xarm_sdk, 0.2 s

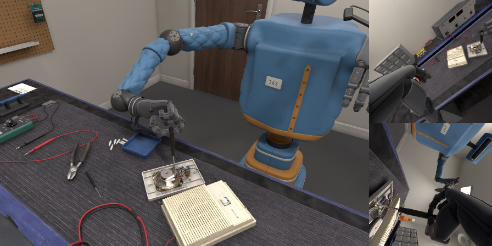R 656 -179 144, 58 79 -19, -74 61 28, 0, tips 17 35 107, 25 56 110, 6 45 64, -14 43 56. L 439 201 280, 0 0 -100, -100 0 0, 96, tips 17 13 122, 29 -106 123, 6 -107 125, -18 -107 121. Camera 1105 159 548, -70 -46 -55, -55 83 0
right.set_servo_cartesian([656.0, -179.0, 143.7, 123.6, 70.0, 175.8])
right.set_gripper_position(0)
right.move_thumb(16.8, 34.6, 107.2)
right.move_index(24.7, 55.6, 109.6)
right.move_middle(5.6, 44.8, 63.7)
right.move_ring(-13.6, 43.2, 56.4)
left.set_servo_cartesian([439.2, 201.1, 280.2, 179.8, 0.1, -90.0])
left.set_gripper_position(850)
left.move_thumb(16.9, 12.6, 122.0)
left.move_index(29.1, -106.0, 123.5)
left.move_middle(5.6, -106.9, 124.6)
left.move_ring(-18.0, -107.0, 121.0)

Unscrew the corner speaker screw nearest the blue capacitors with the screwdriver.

right.set_servo_cartesian([656.3, -178.4, 149.2, 122.7, 70.4, 172.0])
right.move_thumb(19.8, 43.6, 104.2)
right.move_index(23.7, 43.6, 100.6)
right.move_middle(5.6, 44.8, 62.7)
right.move_ring(-13.5, 43.3, 56.4)
left.set_servo_cartesian([438.8, 201.4, 280.1, 179.9, 0.1, -90.0])
